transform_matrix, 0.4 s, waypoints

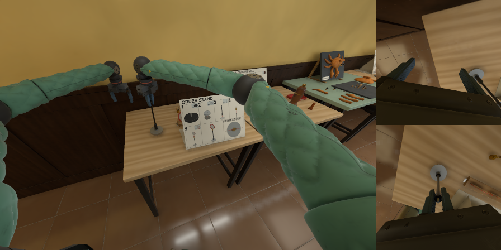R 786 301 231, 0 0 -100, 89 -46 0, 15. L 880 539 183, 0 0 -100, 0 -100 0, 110. Camera 151 16 614, 76 7 -64, 10 -100 0
right matrix: 0.460 0.888 0.002 0.786 0.888 -0.460 0.001 0.301 0.002 0.001 -1.000 0.231; gripper: 0.015
left matrix: 1.000 -0.001 -0.001 0.880 -0.001 -1.000 0.002 0.539 -0.001 -0.002 -1.000 0.183; gripper: 0.110

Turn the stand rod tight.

right matrix: 0.628 0.778 0.000 0.786 0.778 -0.628 0.000 0.301 0.000 0.000 -1.000 0.231; gripper: 0.000
left matrix: 1.000 -0.001 -0.001 0.881 -0.001 -1.000 0.002 0.539 -0.001 -0.002 -1.000 0.182
